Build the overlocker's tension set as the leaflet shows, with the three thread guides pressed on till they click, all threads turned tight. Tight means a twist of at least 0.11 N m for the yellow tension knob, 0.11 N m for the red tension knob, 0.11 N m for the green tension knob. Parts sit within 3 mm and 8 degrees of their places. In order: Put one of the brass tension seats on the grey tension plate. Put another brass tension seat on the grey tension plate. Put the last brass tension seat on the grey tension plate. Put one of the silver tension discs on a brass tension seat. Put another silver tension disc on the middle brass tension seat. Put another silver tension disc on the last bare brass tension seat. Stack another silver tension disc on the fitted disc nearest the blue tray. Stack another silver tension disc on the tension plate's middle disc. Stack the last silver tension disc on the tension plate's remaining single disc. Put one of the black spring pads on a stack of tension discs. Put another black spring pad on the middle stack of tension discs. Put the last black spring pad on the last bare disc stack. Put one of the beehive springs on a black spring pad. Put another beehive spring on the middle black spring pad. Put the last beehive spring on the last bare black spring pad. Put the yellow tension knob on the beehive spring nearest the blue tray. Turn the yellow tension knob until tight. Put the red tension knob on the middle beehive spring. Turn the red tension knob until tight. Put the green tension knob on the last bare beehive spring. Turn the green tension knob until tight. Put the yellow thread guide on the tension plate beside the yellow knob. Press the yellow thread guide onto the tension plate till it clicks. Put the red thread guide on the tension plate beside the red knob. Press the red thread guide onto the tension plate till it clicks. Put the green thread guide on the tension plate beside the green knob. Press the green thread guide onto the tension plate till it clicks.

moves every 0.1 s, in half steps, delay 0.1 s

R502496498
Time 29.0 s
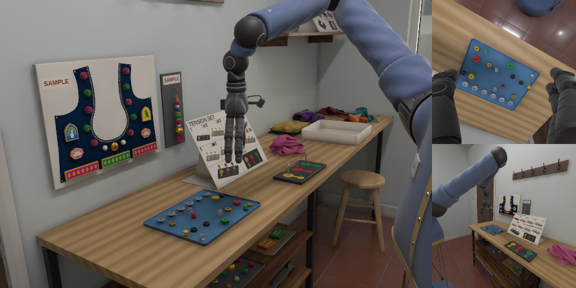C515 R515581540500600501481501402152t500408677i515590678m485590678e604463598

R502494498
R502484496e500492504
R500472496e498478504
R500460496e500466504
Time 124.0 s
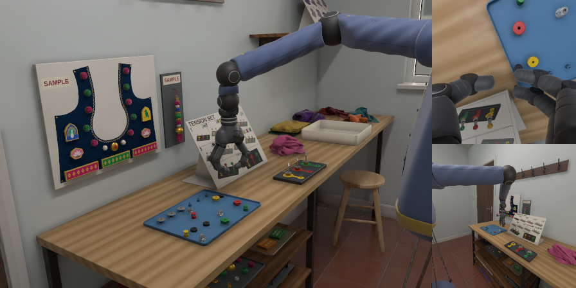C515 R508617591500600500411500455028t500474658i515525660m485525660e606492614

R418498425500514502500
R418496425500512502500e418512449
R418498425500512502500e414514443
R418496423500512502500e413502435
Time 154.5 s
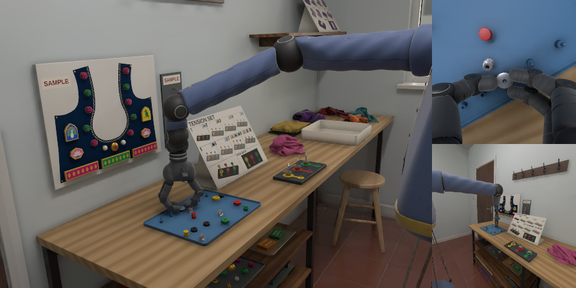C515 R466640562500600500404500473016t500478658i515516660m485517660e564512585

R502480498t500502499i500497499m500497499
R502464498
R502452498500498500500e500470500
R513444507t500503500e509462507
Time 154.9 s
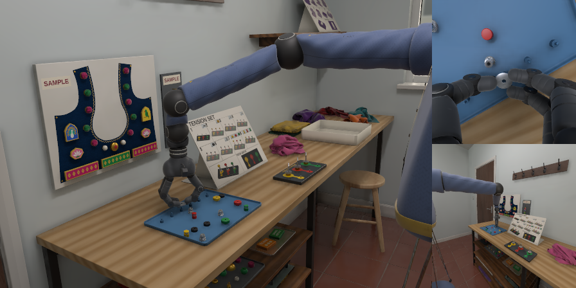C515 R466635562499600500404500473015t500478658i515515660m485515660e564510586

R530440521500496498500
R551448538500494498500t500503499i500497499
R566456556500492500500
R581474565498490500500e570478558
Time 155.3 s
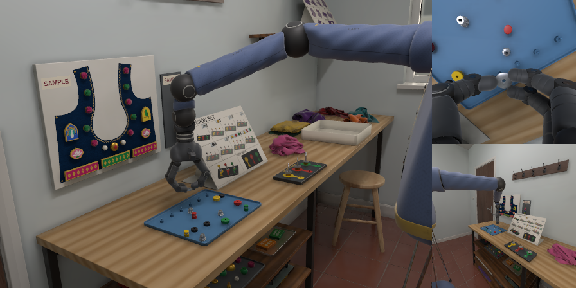C515 R474623569500600501405500469014t500478659i515515660m485515660e571501592

R585486565498490498500e574482556
R583492565500490498500e574490552
R585498565500488498500e578496551
R585496567500488498500e578492547
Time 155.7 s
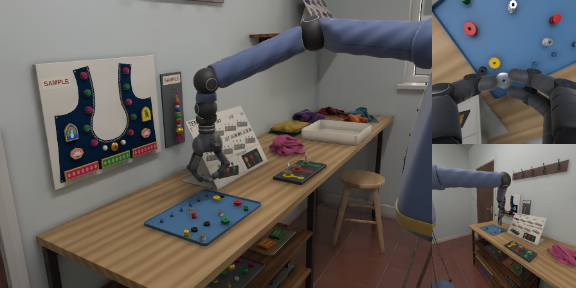C515 R490621582500600500407500463014t500478659i515515660m485515660e588496605

R585498567500488498500e579492543
R585496565500486500500e577496538
R583496565500486500500e581496537
R585496567500486498500e582492533
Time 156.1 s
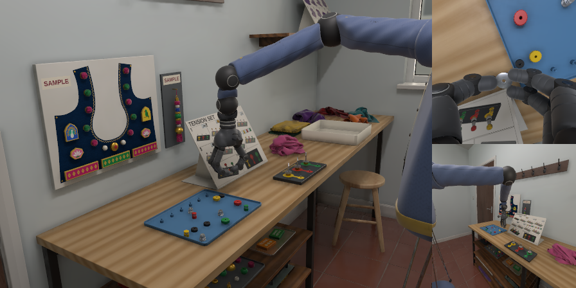C515 R511621599499600500412499452014t500478659i515515660m485515660e607493615

R585498567500486498500e578496528
R585498567500486498500e582498527
R585496567500486498500e578498522
R583494567500486500500e581498521
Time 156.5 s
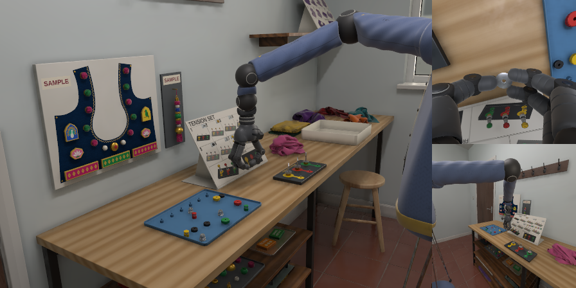C515 R530621614500600500418500443014t500478659i515515660m485515660e627491622

R585496565500486500500e577496516
R585498565502486498500
R583496565502486498500
R583496567500488500500
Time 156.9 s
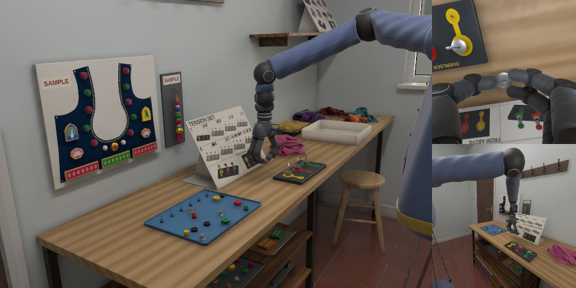C515 R549621629500600500425500434014t500478659i515515660m485515660e645490626

R585496567500488500500e576502506
R587496567500488498500e570500504
R583496565502488498500
R583496565502488500500e578526502
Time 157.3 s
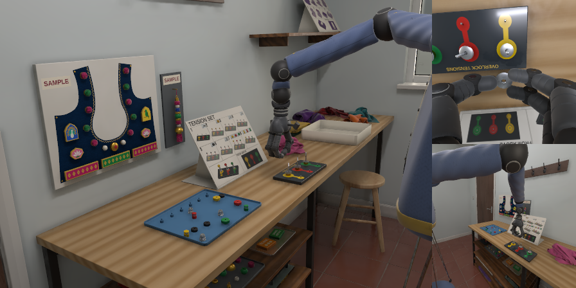C515 R568621645500600500431500427014t500478659i515515660m485515660e663490628

R583496565500490500500e576530500
R585496565500492498500e560522499
R577496563502492498500e554510496
R570498554502492498500e543504495
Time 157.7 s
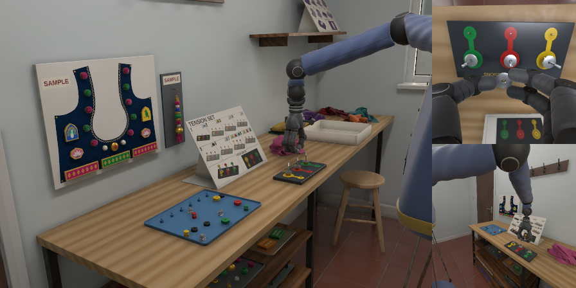C515 R586621660500600500437500422014t500478659i515515660m485515660e680494628

R559500543
R543500534500496500500
R530506523
R517506511502500498500
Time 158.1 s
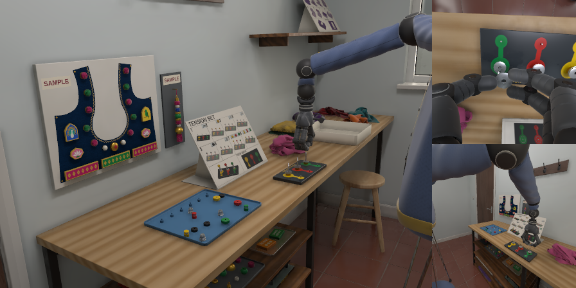C515 R597622669500600499441499420014t500478659i515515660m485515660e689495627

R508500503
hold
hold
hold
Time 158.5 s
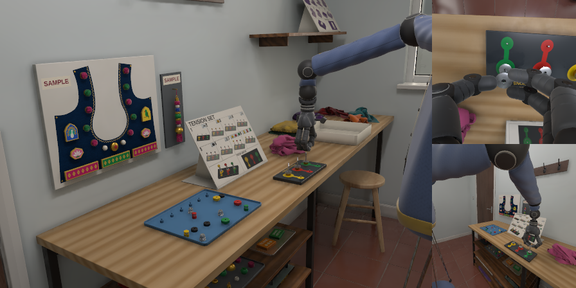C515 R599623671500600500440500420014t500478659i515515660m485515660e690496627

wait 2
R498496496
hold
R498496496
hold
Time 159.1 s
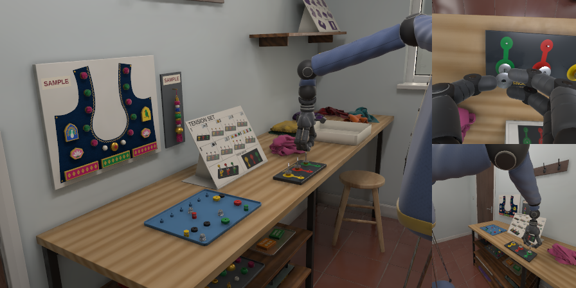C515 R599623670501600500440501420014t500478659i515515660m485515660e689496627

hold
R498502496500500502500
R497508494
R498508496
R498506498
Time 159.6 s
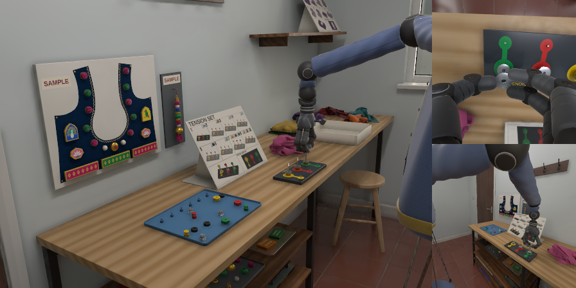C515 R598624670500600500440500420014t500478659i515515660m485515660e689497627

R500506498
R500506496
R500512496
R500518496
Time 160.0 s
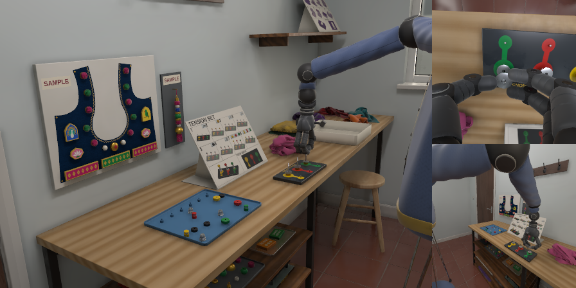C515 R598626670500600500440500420014t500478659i515515660m485515660e689498627

R500522496e494530503
R500524498t500504498i500498500m500499500
R502526496
R500520496
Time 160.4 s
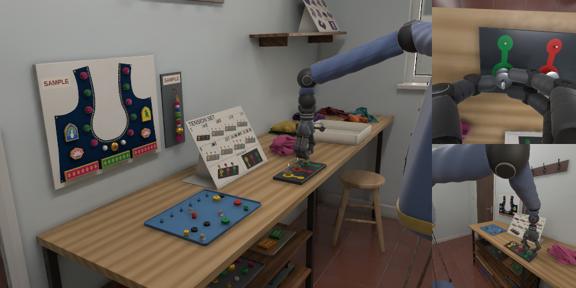C515 R598633670500600500440500420014t500478659i515515660m485515660e688502627

R500512498
R500506498
R500502496
hold
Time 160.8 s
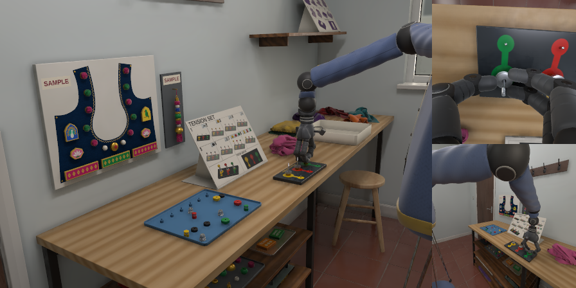C515 R598636670500600500440500420014t500479659i515515661m485516660e687503628

hold
Rt500503498
Rt500501499i500499500m500499500
Rt500499500i500501500m500501500
Rt500498500i500502500m500502500
Rt500497500i500504500m500504500
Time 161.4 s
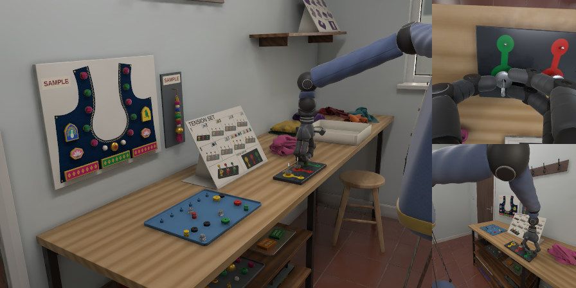C515 R598636670500600500440500420015t500478658i515515660m485516660e687504628

Rt500496500i500505500m500505500
Rt500494500i500509500m500508500
Rt500498500
hold
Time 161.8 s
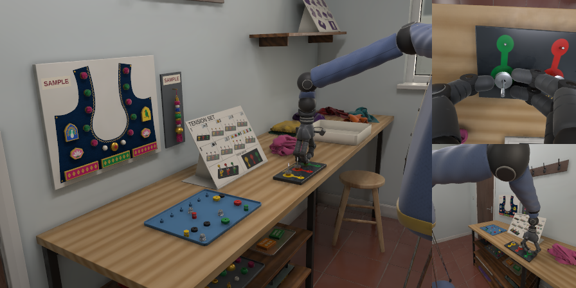C515 R598636670500600500440500420027t500473658i515522660m485522660e687504628

hold
hold
R500486498
R500470498
R500454498
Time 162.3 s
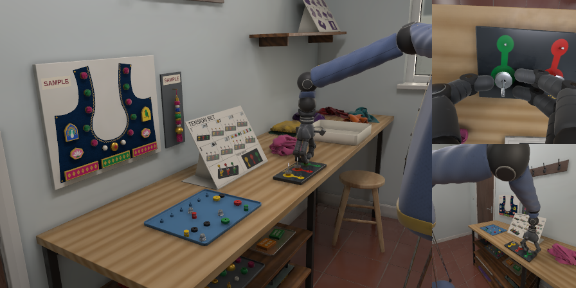C515 R598635670500600500440500420029t500473658i515525660m485525661e688503628

R500440496
R497440494
R491448487
R480460474e486484501
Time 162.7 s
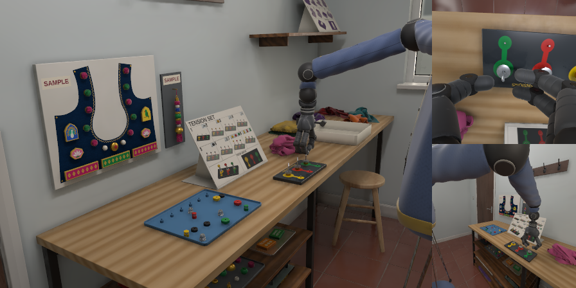C515 R598624670499600500440500420029t500473658i515525660m485525660e691500627

R467472457e478484502
R453480440
R442486427
R436492421
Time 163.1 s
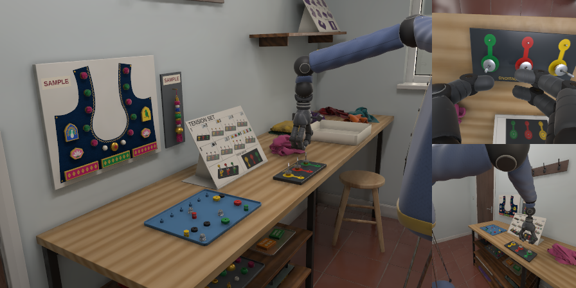C515 R591618661500600500440500420029t500473658i515525660m485525660e688497627

R435494416e447494506
R435496414e441494505
R431494414e437498505
R433498416e438500503
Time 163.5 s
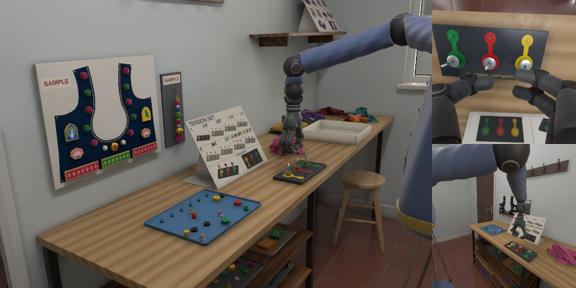C515 R577617644500600501440501420029t500473658i515525660m485525660e677495628

R433498416e434498501
R435496414
R433494414
R433498414498498500500
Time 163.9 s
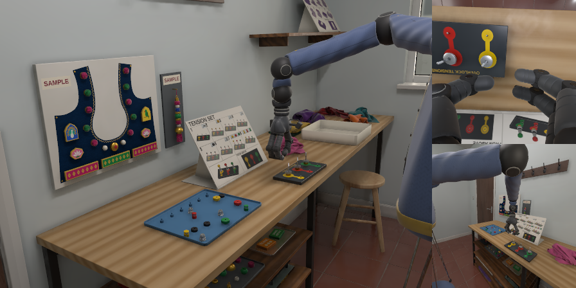C515 R562617626500600501440501420029t500473658i515525660m485525660e663494628

R433496416e424500494
R435498416e424500492
R433496414e419500487
R433496414e419504485
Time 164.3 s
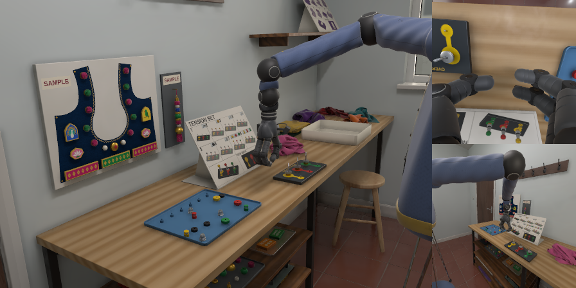C515 R547617608500600500441500419029t500473658i515525660m485525660e645494627

R433496416e421508483
R433498416e417506479
R433498414e416502475
R433496414
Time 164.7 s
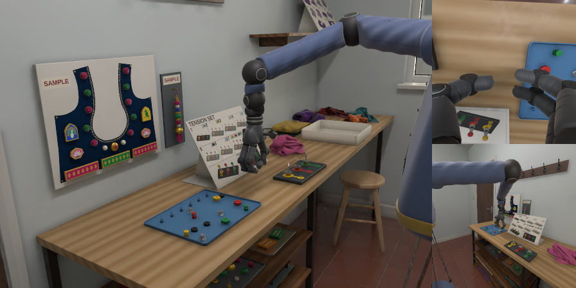C515 R532617589500600500441500419029t500473658i515525660m485525660e626494622

R435496416
R435498416
R433498416e413498459
R433498414e406470446
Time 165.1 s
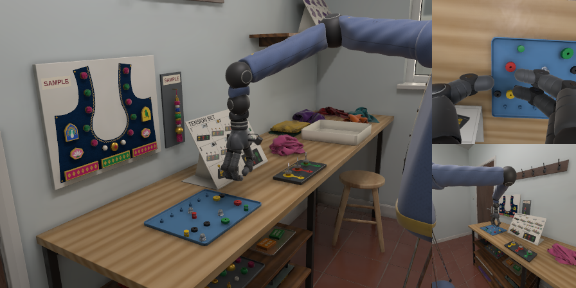C515 R517617571500600500441500419029t500473658i515525660m485525660e607495615

R433498414e410478444
R433504416e422504451
R434512418e420518447
R438520423
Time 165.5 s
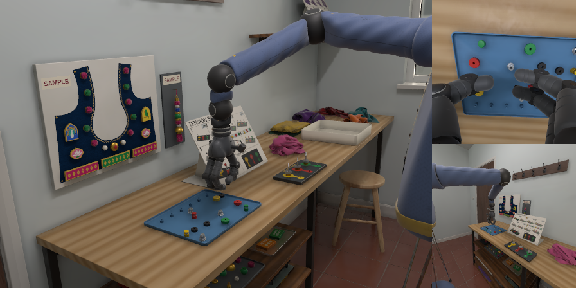C515 R502618553500600500441500419029t500473658i515525660m485525660e587491603

R444528427
R457538442
R471544460
R484540479
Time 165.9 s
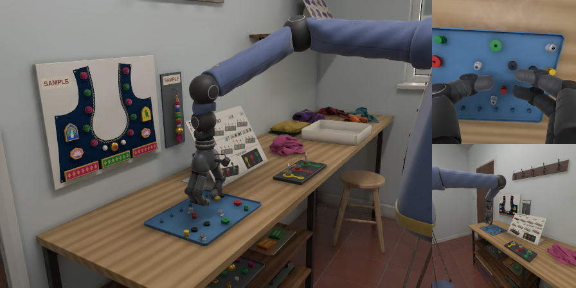C515 R489625538501600500441500419029t500473658i515525660m485525660e572497592

R493530489e489518491
R498516496e494510496
hold
hold
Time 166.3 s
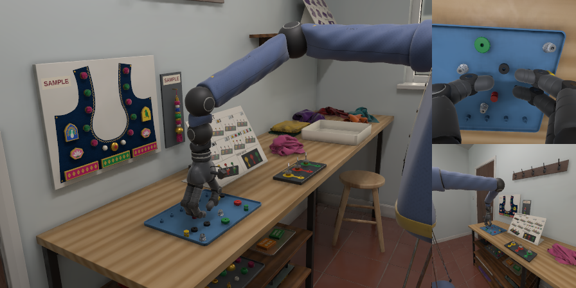C515 R487632535500600500441500419029t500473658i515525660m485525660e568501589

hold
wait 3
R502498498
hold
hold
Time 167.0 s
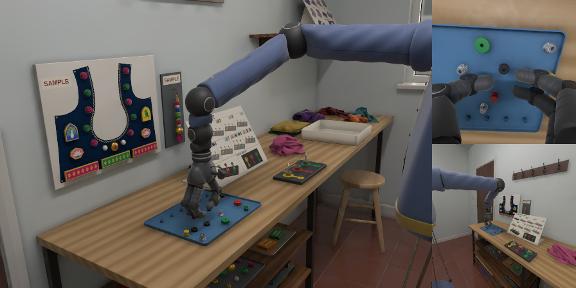C515 R487632535500600500441500419029t500473658i515525660m485525660e569502590

R500518498t500503500i500498499m500498499
R500538498
R500542498t500504499i500498499m500498499
R498530498t500500499i500499500m500499500
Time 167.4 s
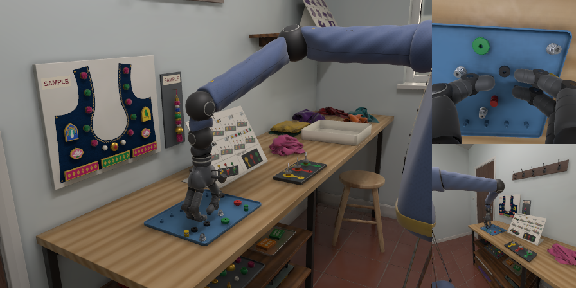C515 R487637535500600500441500419026t500475658i515524660m485524660e568505590

R500516496t500501500i500499500m500499500
Rt500501500i500499500m500499500
hold
Rt500499500
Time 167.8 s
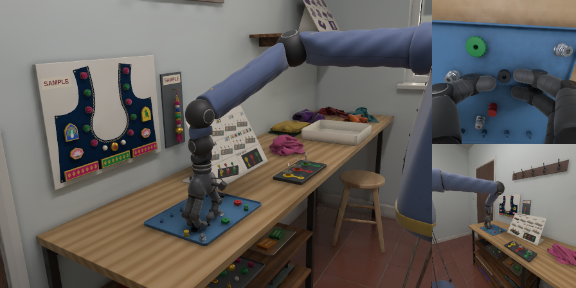C515 R487641535500600500441500419024t500477658i515523660m485523660e568508589

Rt500502501i500497501m500497501
Rt500504501i500496501m500496501
Ri500495500m500495500
Rt500504500i500495500m500495500
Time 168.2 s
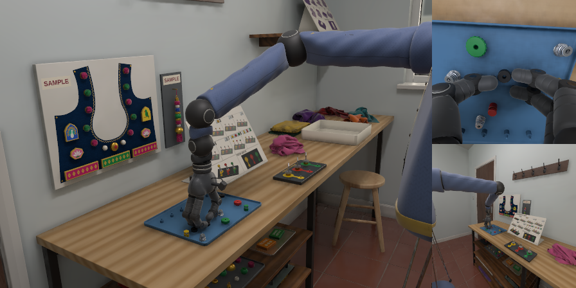C515 R487641535500600500441500419018t500480659i515520660m485520660e568508589

Rt500503500i500495500m500495500
Rt500498500i500499500m500495500
Ri500500499m500495499
Rm500495500
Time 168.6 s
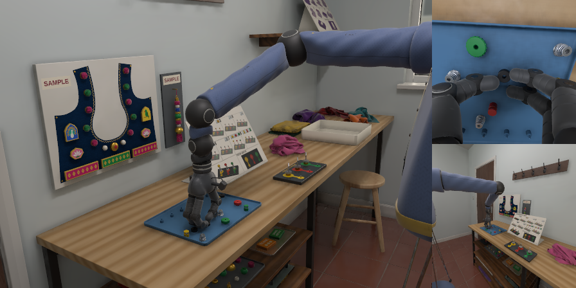C515 R487641535500600500441500419013t500481659i515518661m485515660e568508589

Rm500495500
Rm500495500
Rt500503499i500499499m500500499
Rt500504498i500497499m500500499
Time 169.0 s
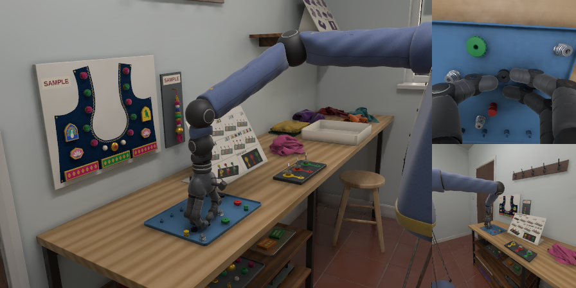C515 R487641535500600500441500419011t500479659i515518660m485508660e568508589

Rt500506500i500495500m500498500
Rt500501500i500499500m500499500
Rt500502499i500498499m500499500
hold
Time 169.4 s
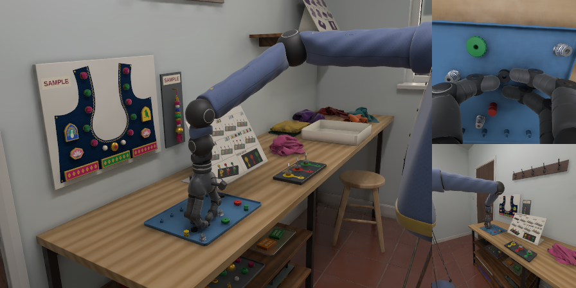C515 R487641535500600500441500419009t500482659i515518661m485508660e568508589

R500496498t500504498i500496498m500498499
R500486498t500503499
R502474498
R502460498m500499500
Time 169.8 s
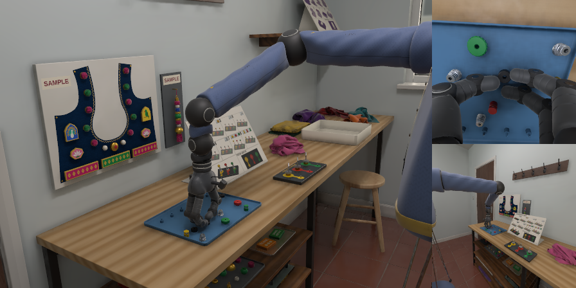C515 R487639535500600500441500419008t500482659i515518661m485506659e568507589

R504450500e508466505
R515440513
R526436530
R544444550
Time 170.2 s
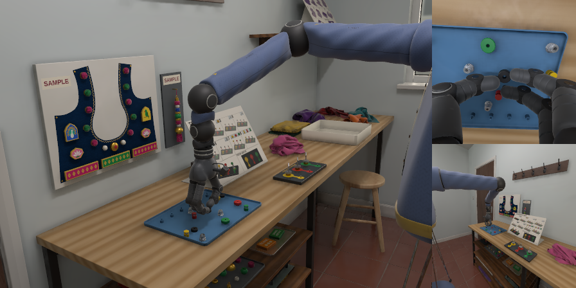C515 R489628538500600500441500419007t500482659i515518661m485506659e571500591

R559460567
R564474575e572478552
R566484578e574482550
R568494578e576492548
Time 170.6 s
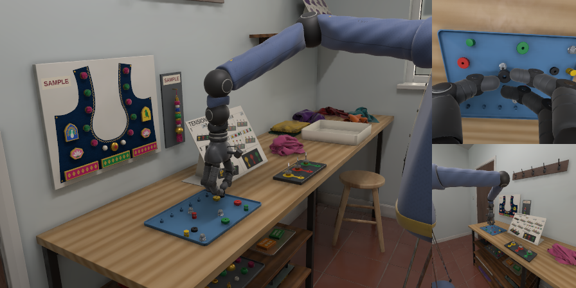C515 R502620553499600500441499419007t500482659i515518661m485506659e585493602

R568498580e582498549
R568496580e583498545
R570496580e583498541
R570498580e583500537
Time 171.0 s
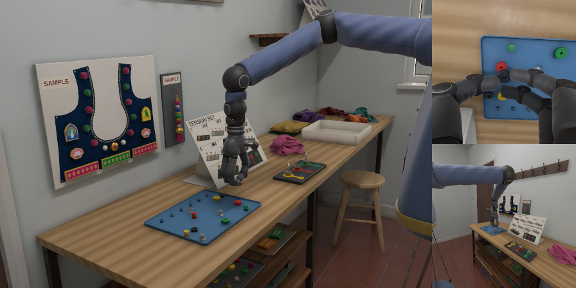C515 R517620571499600499441499419007t500482659i515518661m485506659e604491613

R568498580e582500533
R568498580e584502531
R568496580e582504527
R568496580e580502523
